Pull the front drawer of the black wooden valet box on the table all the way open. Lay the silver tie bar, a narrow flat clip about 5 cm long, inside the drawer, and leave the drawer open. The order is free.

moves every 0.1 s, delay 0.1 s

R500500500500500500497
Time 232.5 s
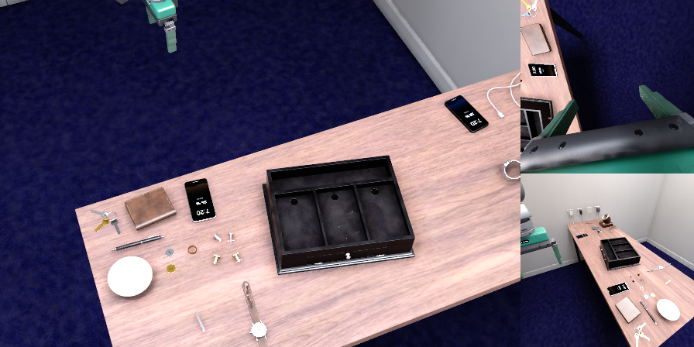C554 R434802574497600500453498588110e478734649

R506500498499498500500
R515500494499496501491
R528501489498492501500
R539501483496489502492
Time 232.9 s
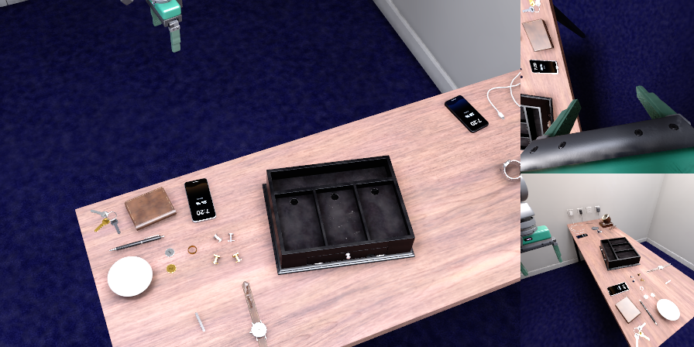C554 R438802572496600499449499586100e479735650

R547501481495487502500
R550501480495486502493
R551500479496485502500
R552501479496485501493
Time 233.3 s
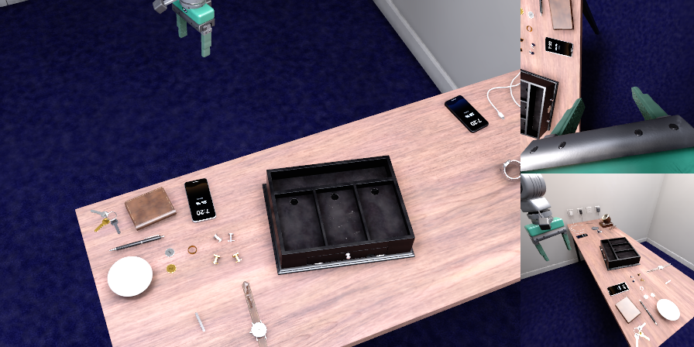C554 R458803564494599491433502575085e487741652

R552501479495485501500
R551501480495486502492
R551500479495486502500
R552500479495485502493
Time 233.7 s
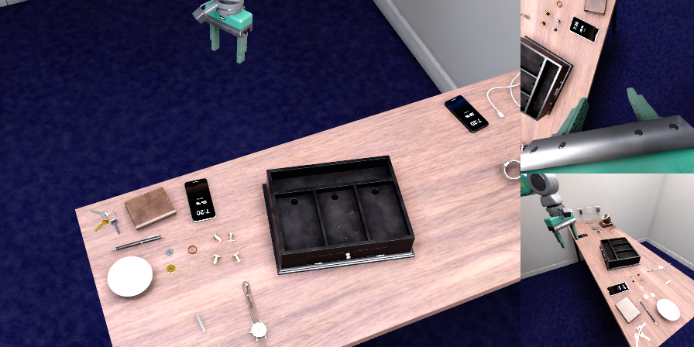C554 R479803556494598484419505559070e494745651

R551501480495486502500
R551501479495486502492
R552501479495486501500
R552500479495485502493
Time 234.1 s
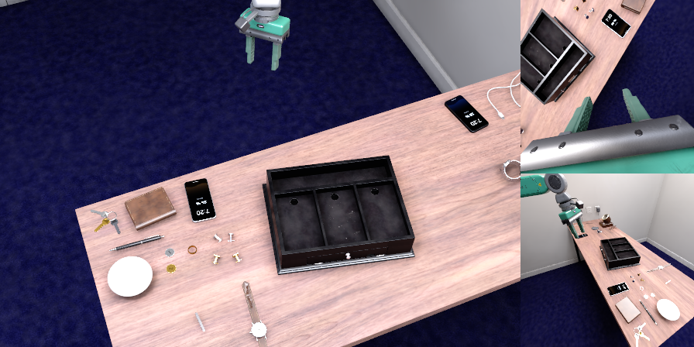C554 R503803546495597475408505538055e499747647

R552500480495485502500
R552500479495485502493
R552500479495486501500
R552500479495486501492
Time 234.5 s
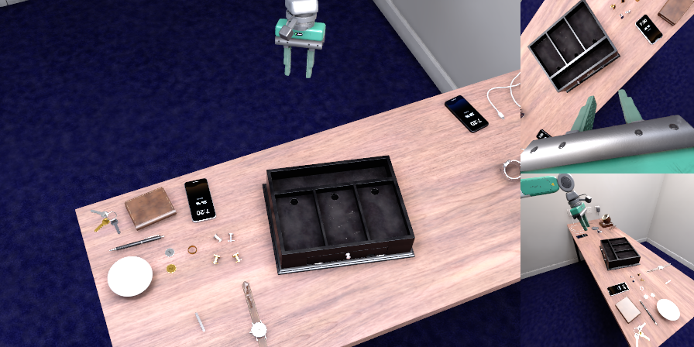C554 R522803538498595469402504520041e501747641

R552500480495485502500
R552500480495485502495
R549500481496487502500
R542500483496489501500
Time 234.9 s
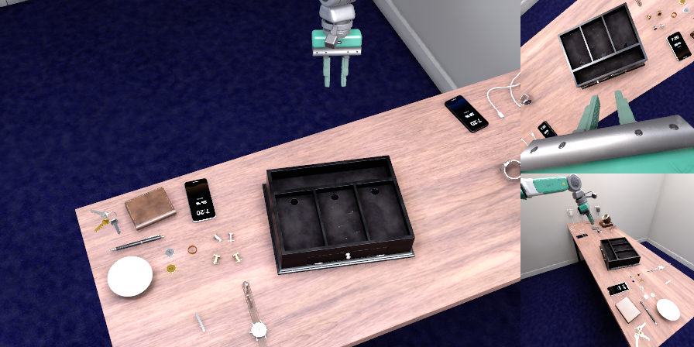C554 R544804530502593463400502499028e503745631

R532500487497491500500
R521500492498493500500
R511500496
R504499499499499500497
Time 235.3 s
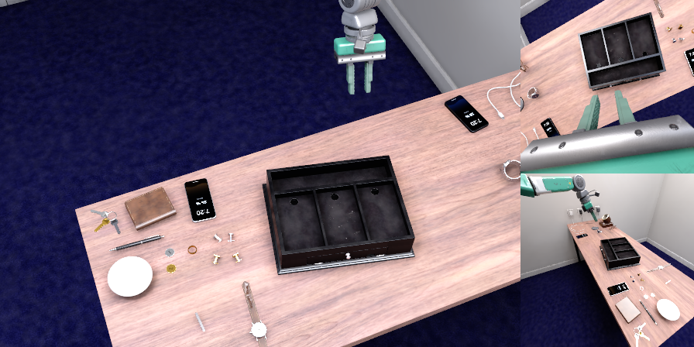C554 R556804525506591460401501487028e506743622

R500500500499500500497
hold
hold
hold
hold
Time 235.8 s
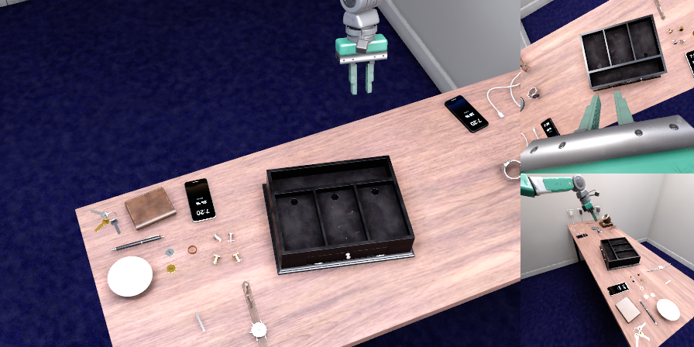C554 R556804525506591459401500486025e506743621

R500501500
R500504500e502506501
R500510500e502512500
R500515500e501516500
R500519500e500519499
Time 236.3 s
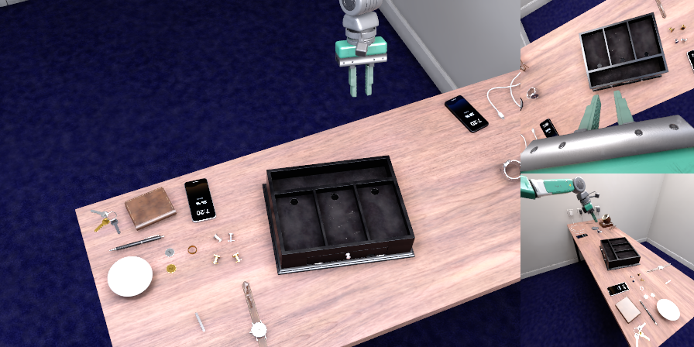C554 R556807525506591459401501487025e507745622

R500523500e501521500
R500526500e501522500
R500525500e501522500
R500523500e500522500
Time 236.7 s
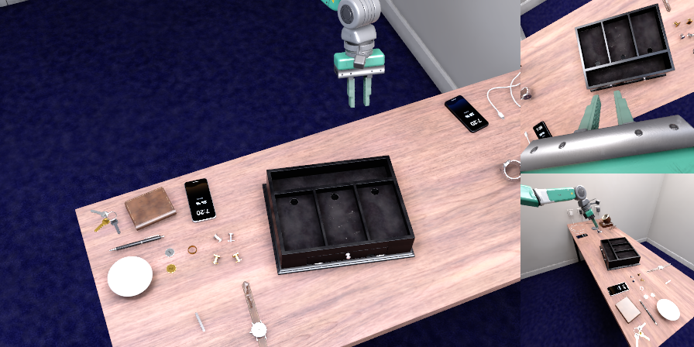C554 R556816525506591459401501487025e507753622

R500521500e500522500
R500521500e500522500
R500522500e500522500
R500523500e500522500
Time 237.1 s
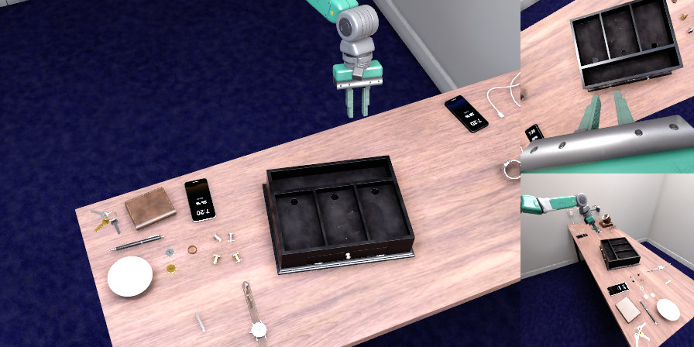C554 R556826525506591459401501487025e507762622

R500522500e500522500
R500521500e500522500
R500520500e500521500
R500522500e500521500
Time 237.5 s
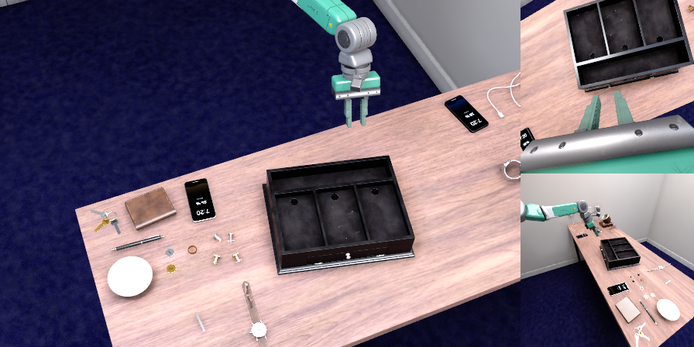C554 R556836524506591459401501487025e507774622

R500521500e500521500
R500521500e500521500
R500520500e500521500
R500520500e500521500
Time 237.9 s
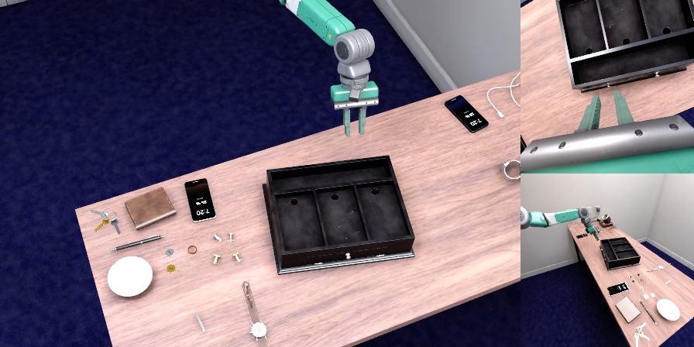C554 R556845525506591459401501487025e507783622

R500521500e500521500
R500521500e500521500
R500521500e500521500
R500521500e500521500
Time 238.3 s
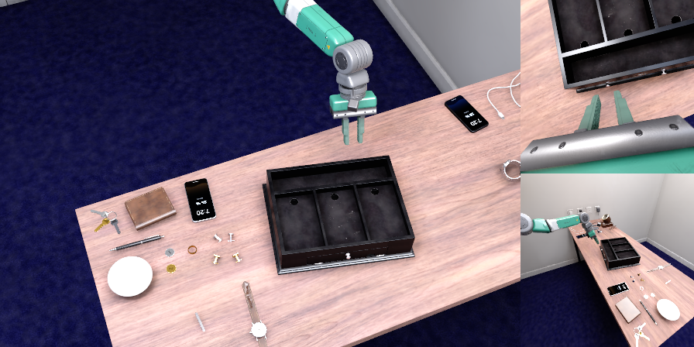C554 R556852524506591459401501487025e507789622

R500520500e500521500
R500520500e500521500
R500518500e499521500
R500513501e499519499
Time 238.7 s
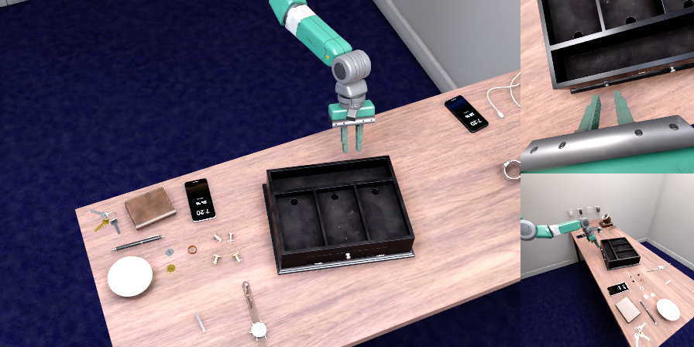C554 R556861524506591459401501487025e507798622

R500508500e499513499
hold
hold
hold
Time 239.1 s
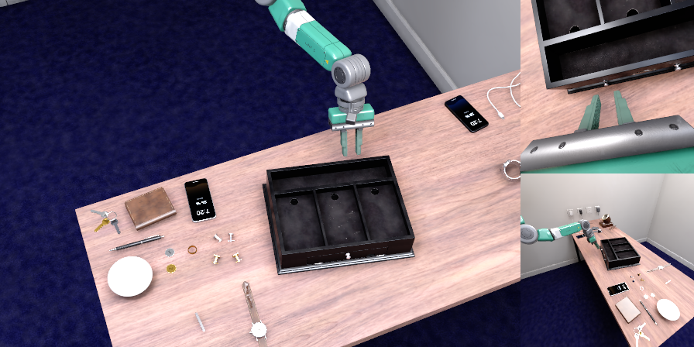C554 R556863524506591459401500487025e507803622

hold
R500502500
R501508496
R502515491
R502518488
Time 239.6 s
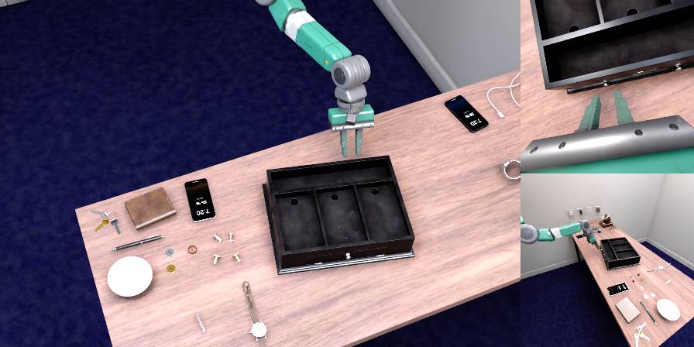C554 R556865524506591459401501487025e507803621

R501517489
R501513493
R501509496
R500504498
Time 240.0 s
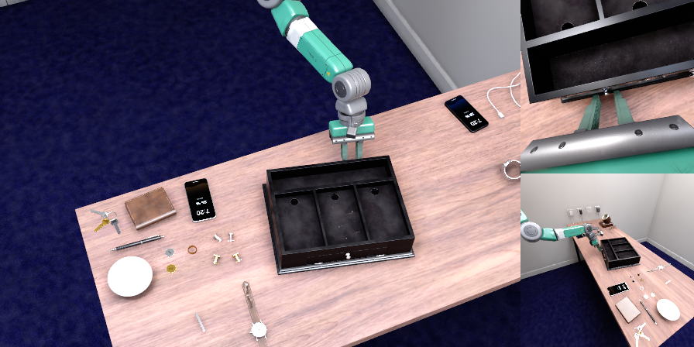C554 R557872520506591459401501487025e510801616

hold
hold
R500500500500500500475
hold
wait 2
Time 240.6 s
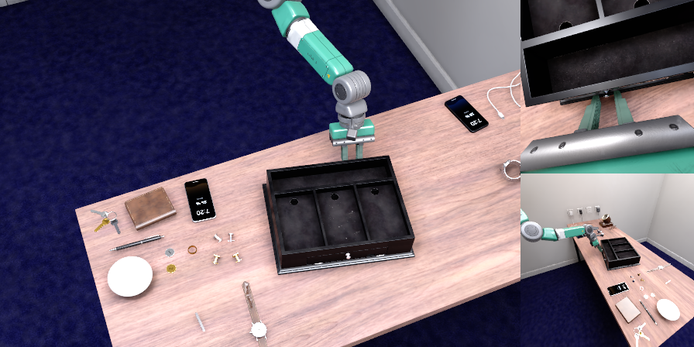C554 R557873519506591459401501487025e510801616

hold
hold
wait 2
R500502503
R499503509
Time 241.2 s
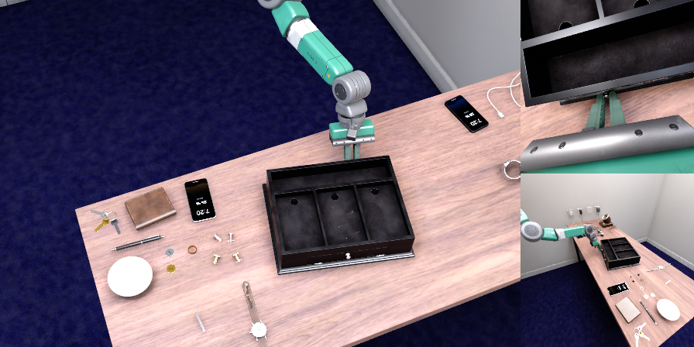C554 R557873519506591459401501487010e510801616

R498505518
R496505527
R496505531502500500500
R495504532
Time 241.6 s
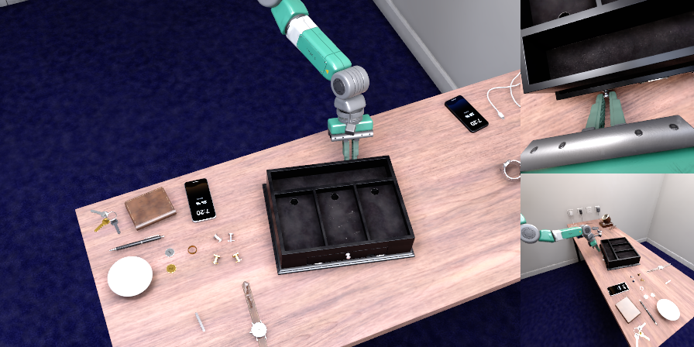C554 R556873524506590458401500486010e509805623

R496504532e491505524
R495504533e486502522
R495504532
R496504531
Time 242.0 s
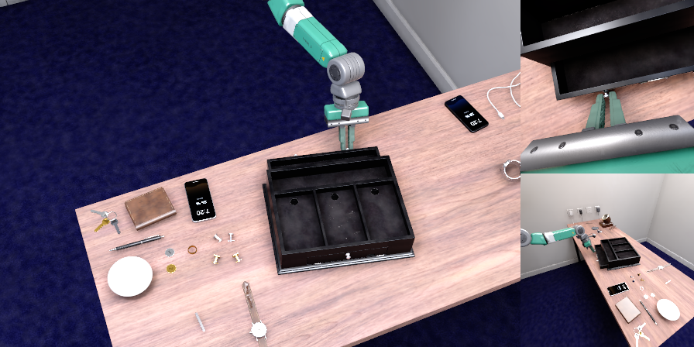C554 R555873538506591458401501487010e504808637

R496504528
R497504525
R498504520
R498504514
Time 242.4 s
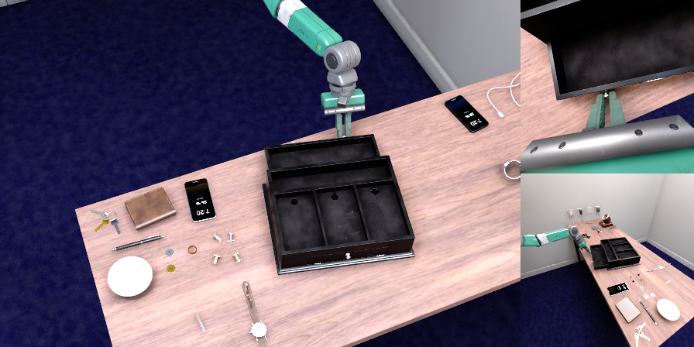C554 R553873547506591458401501487010e500807642

R499504509e499500505
hold
hold
hold
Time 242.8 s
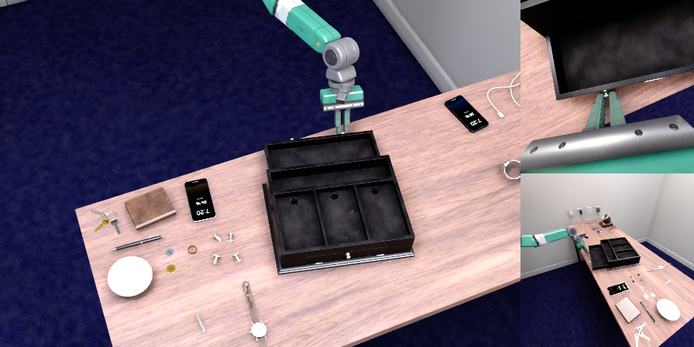C554 R553873549506591458401501487010e499807644

R500501503500500500500
hold
hold
hold
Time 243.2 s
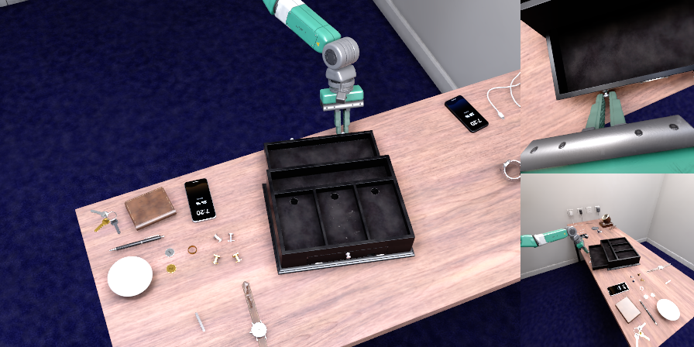C554 R553873549506590457401501487010e499807644

R500500502500500500500
hold
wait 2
R500500502500500500516
hold
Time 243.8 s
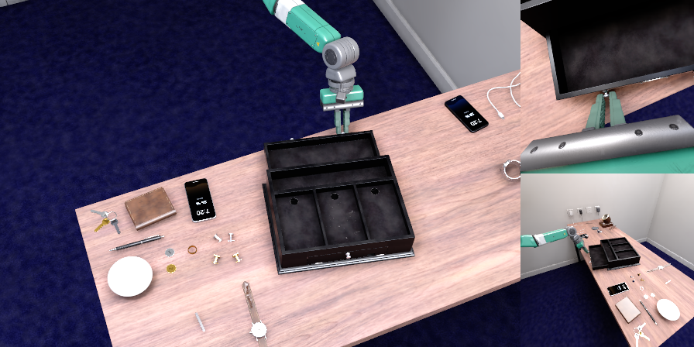C554 R553873549506590457401501487010e499807644

R500500501
hold
hold
R499496505502500500500
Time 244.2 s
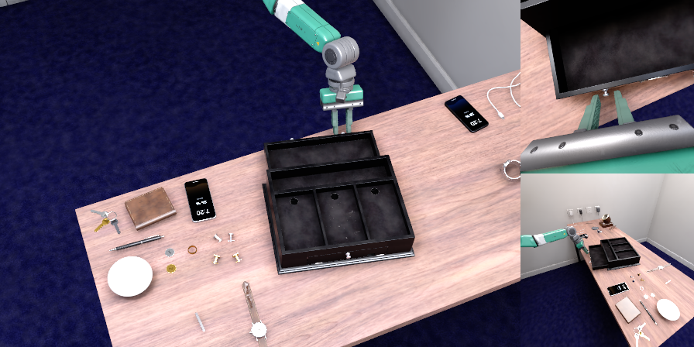C554 R553873550506590457401501487026e499807644

R498488512503500500507
R495477506502502501500e493497503
R490468492500505501509e501500498
R486468473499507500500e509503490
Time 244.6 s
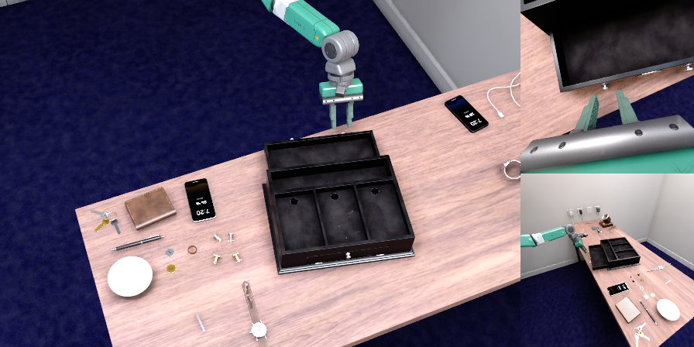C554 R552868553506591459401500488033e496806645

R480474460499508500508
R478481452500509500500
R476484450500509500507
R476486450499509501500
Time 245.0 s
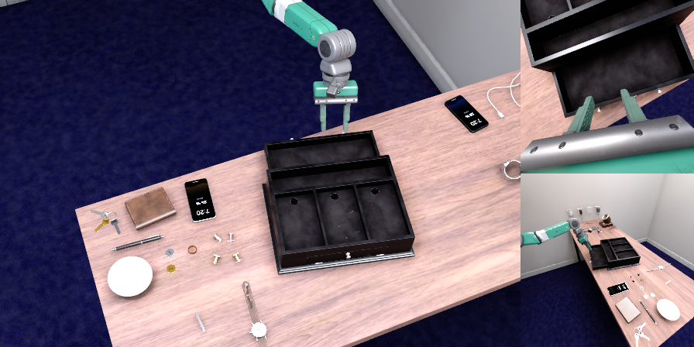C554 R544857538501591458400500499048e500806637

R475488450498509501508
R476490449498509500500
R476493447499509500505
R478495450499508500500
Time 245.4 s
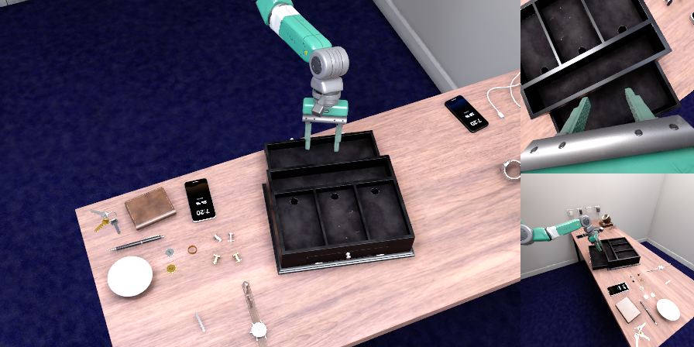C554 R534852517495591458401500512063e500800620

R480497456498507500500
R484499468498505500500
R489500478499503501500
R494500488500502501500
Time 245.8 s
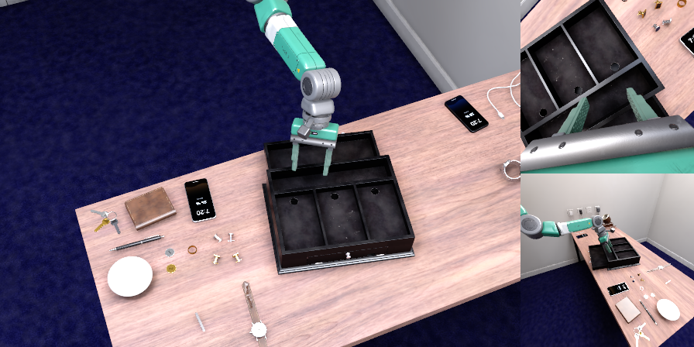C554 R526850499491590458402500521068e501790605

R497500495500501500503
hold
R499500500499500500500
R500500500
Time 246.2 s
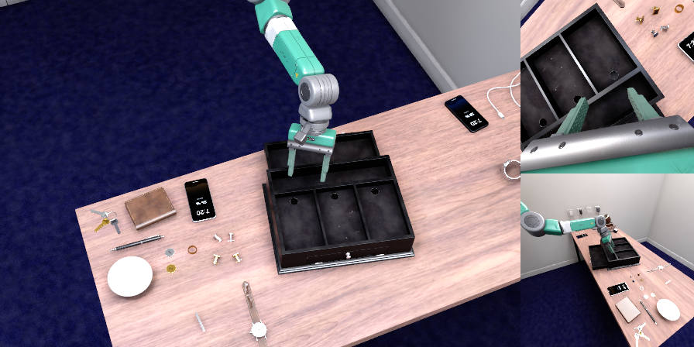C554 R525850496490590458403500523071e502788602

hold
hold
hold
B502500499
B506500495
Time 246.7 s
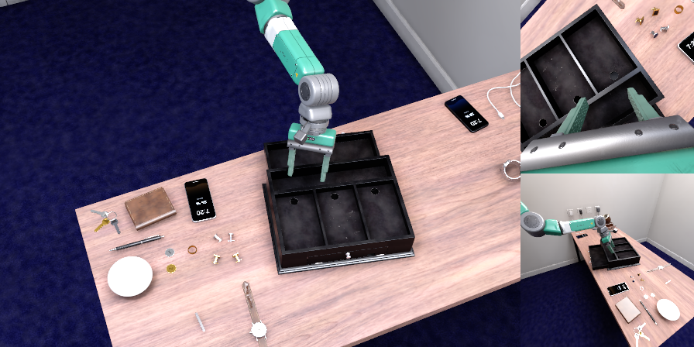C554 R525850496490590457403500523071e502789603

B512500489
B519500484
B525500479
B531501474
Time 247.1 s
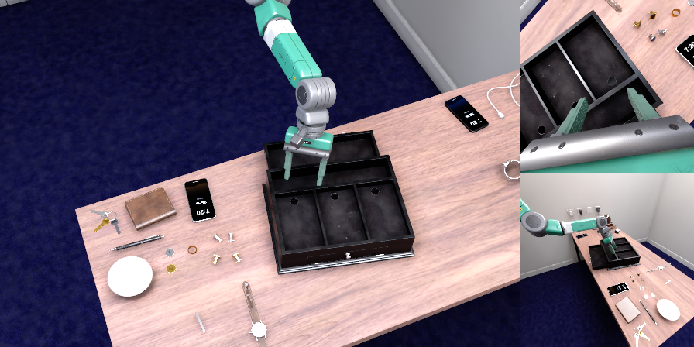C554 R521851491488590458404500527071e502789597

B537502469
B544503465
B549504461
B553506457
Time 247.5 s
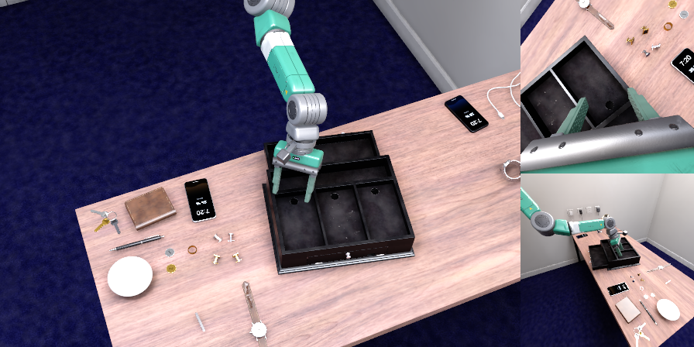C554 R513851480485590459406500534071e503789588

B557509454
B561511451
B565514448
B567517446
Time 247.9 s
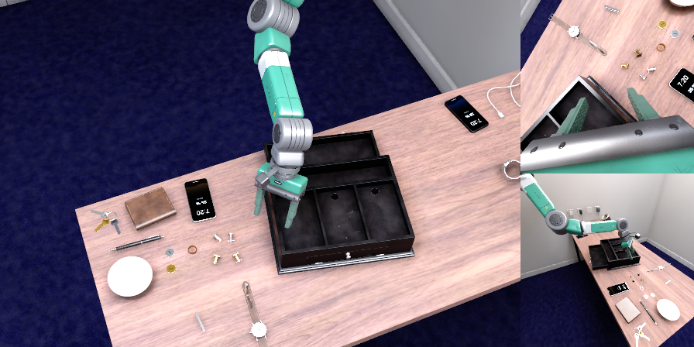C554 R501851463480590461411500546071e505789572

B569520445
B569524444
B569528443
B568530443
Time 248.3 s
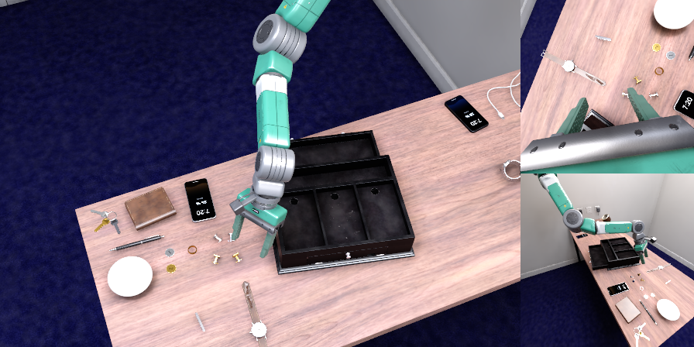C554 R487850445474590465420500560071e509789551

B566532444
B563534445
B560536446
B556537448
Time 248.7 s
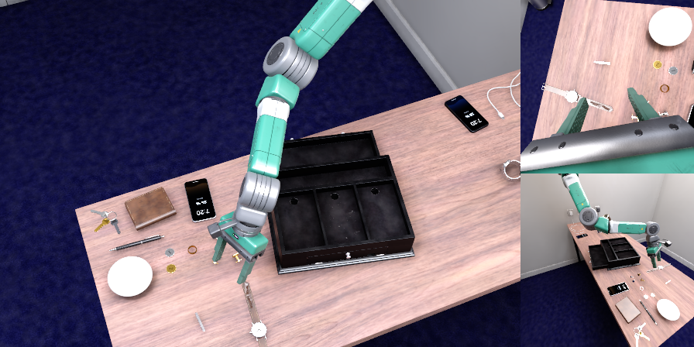C554 R476850430468590470431500573071e515789531

B552537450
B547536453
B542535456
B536533460
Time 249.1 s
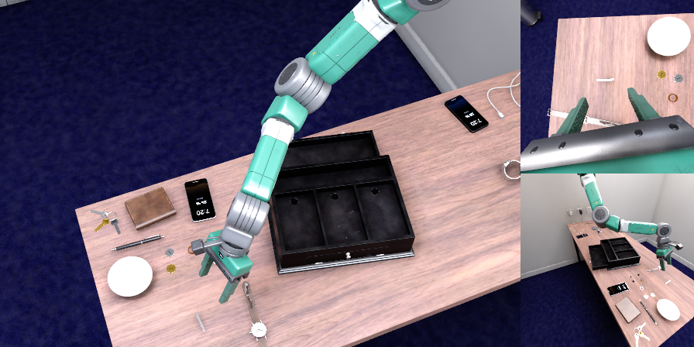C554 R468850420464590475443500582071e521789515

B532530464
B527527469
B522524474
B517519478
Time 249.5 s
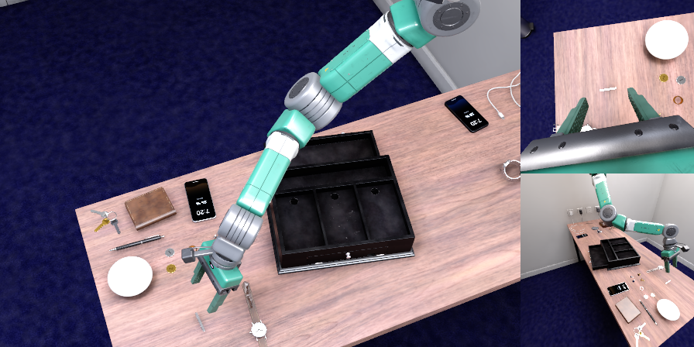C554 R463850415461590479452500588071e527789503

B513514483
B509510489
B505506494
hold
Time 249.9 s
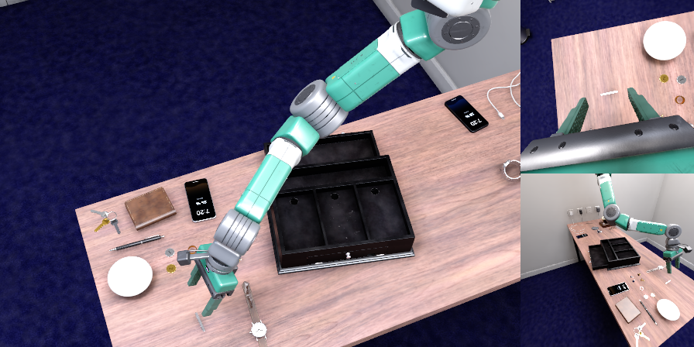C554 R461850414460590481457500590071e529789498

hold
hold
hold
R499510499
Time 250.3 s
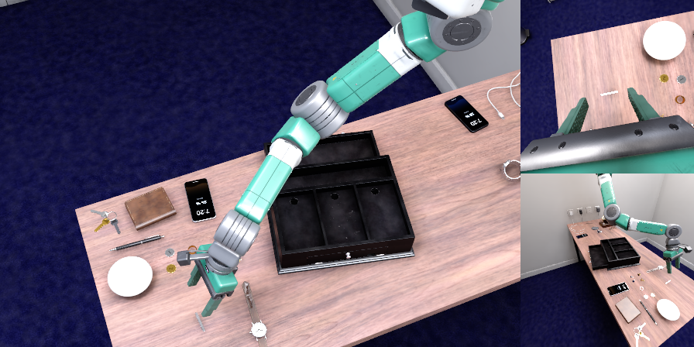C554 R461850414460590481457500590071e529789498

R498521499
R498533498
R497538498
R497538498
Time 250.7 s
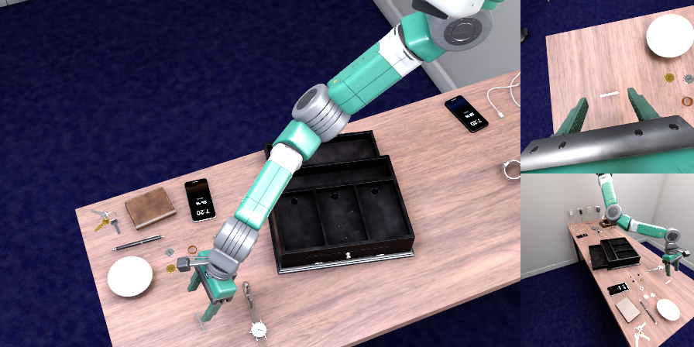C554 R460858413460590481457500590071e530789495

R496534499
R497528499
R497521499
R498514499
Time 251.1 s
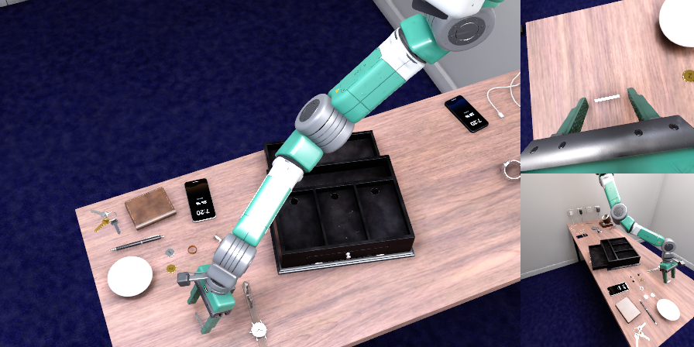C554 R459874412460590481457500590071e532788485

R498509499
R499504499500501500500
hold
hold
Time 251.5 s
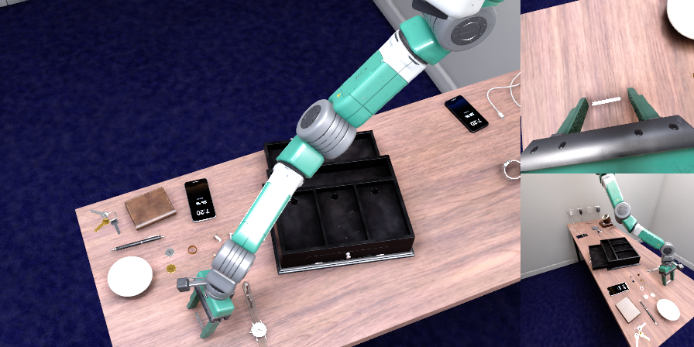C554 R458877412460590481458500591071e532787483

R500500501500500500460
R500500501500500500460
R500500500500500500460
R500500500500500500490
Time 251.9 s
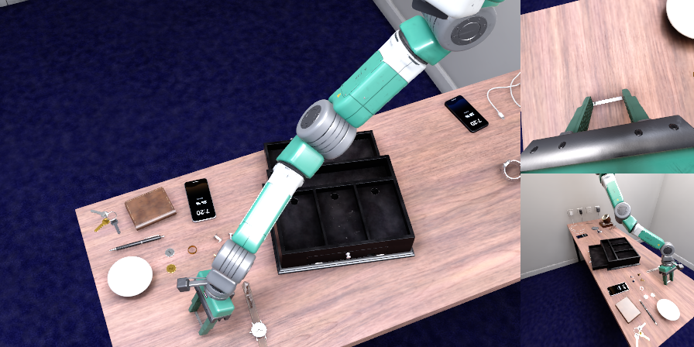C554 R458877412460590481458500591051e532787483

R500498499500500500490
R500491500500500500490
R500481501
R503470505500499500500
